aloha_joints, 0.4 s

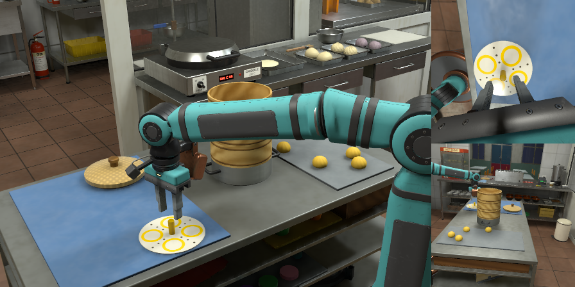R joints -30 -8 108 0 80 109, 505 260 79, 0 0 -100, 98 19 0, 44. Base. Camera -434 774 736, 75 -52 -42, -59 -81 -4
[-0.530, -0.134, 1.880, -0.001, 1.394, 1.906, 0.40, 0.000, 0.000, 0.000]

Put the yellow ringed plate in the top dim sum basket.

[-0.528, -0.123, 1.955, -0.001, 1.309, 1.904, 0.40, 0.000, 0.000, 0.000]
